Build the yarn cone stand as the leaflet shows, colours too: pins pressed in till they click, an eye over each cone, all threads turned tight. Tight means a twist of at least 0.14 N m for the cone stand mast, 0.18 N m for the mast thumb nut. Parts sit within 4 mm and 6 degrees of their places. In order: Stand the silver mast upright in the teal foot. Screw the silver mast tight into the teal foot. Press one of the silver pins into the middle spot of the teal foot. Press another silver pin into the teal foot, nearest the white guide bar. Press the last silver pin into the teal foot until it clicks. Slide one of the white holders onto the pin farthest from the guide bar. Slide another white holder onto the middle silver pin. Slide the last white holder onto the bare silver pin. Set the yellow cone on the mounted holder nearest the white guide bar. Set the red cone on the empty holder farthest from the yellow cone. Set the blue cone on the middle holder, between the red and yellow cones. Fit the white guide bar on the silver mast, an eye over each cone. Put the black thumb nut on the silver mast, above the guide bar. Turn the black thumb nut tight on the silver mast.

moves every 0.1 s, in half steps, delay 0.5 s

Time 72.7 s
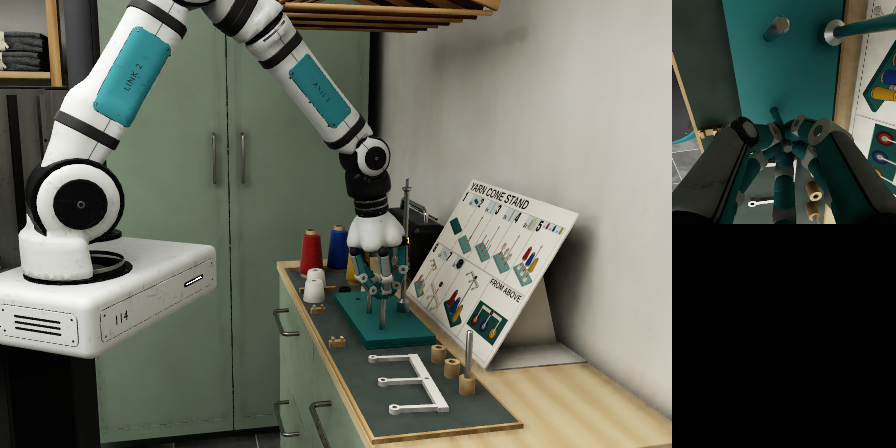C511 R519591539516598510572495431003t500490646i510497646m506508647r495508646l491498646e443462495

R498500498t500507496i490503494m493491494r506491494l511503494
R498500498t500499500i501500500m500500501r500500499l501500500
R498498498m501500500r500501500l500500499
Rm501500499l500500499
R500496498t500500499i500500499r500500499l500500499
Rt500498499i502499499m501501499r499502499l498499499
Rt500493499i506498499m504506499r495506499l493497499
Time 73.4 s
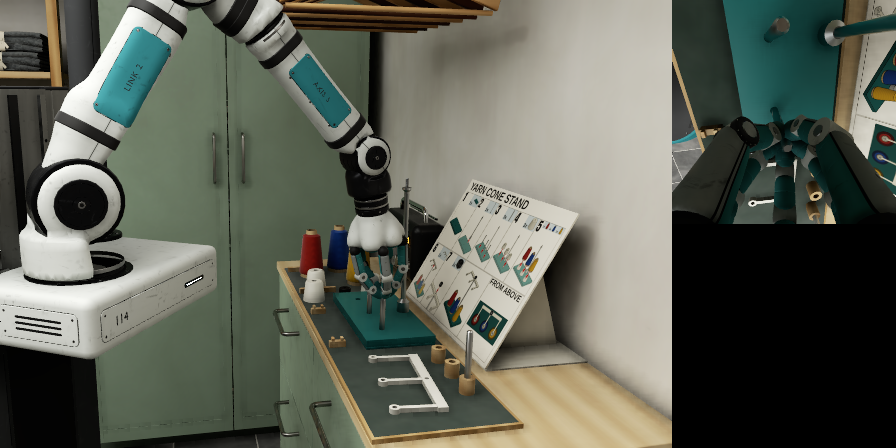C511 R519591539516598510572495431005t500489647i511496647m507508647r495508647l490498647e443462495

Rt500488500i509497500m506509499r493508500l489496499
Rt500491500i507498500m504507499l491497500
Rt500496501i504499501l495498501
R498494498m501502500r498501500
R498476498
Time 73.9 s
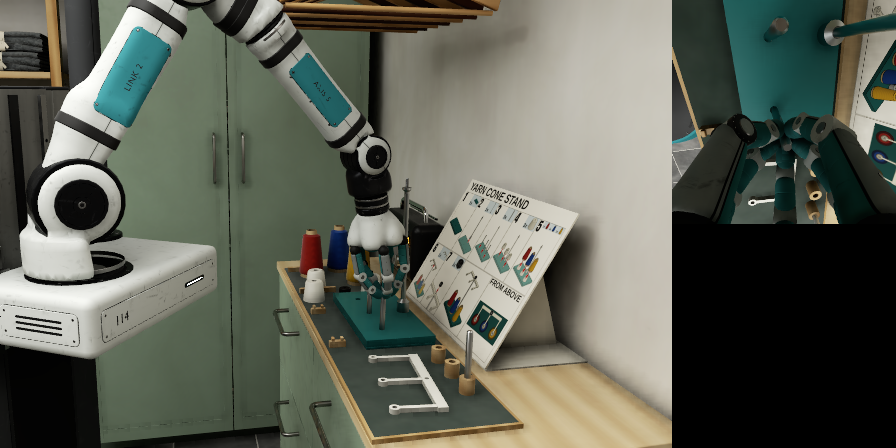C511 R519591539516598510572496431009t500487646i513496647m508510647r494510647l488497647e443462495

R499458494t500501500
R513452469497496496500
R528456442495494495500
R538472420495494493500
